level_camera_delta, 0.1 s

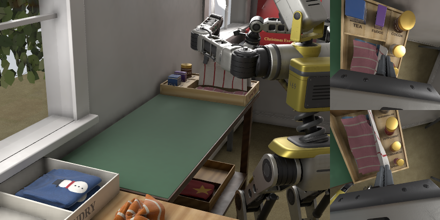R 377 527 2072, -15 96 25, 44 -16 88, 2. L 203 527 2151, -14 96 25, 44 -17 88, 2. Base. Camera 678, 0 34 94, 100 -1 0

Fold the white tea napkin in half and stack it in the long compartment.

R500508498501500499498 L499505498501500501498 B500500500
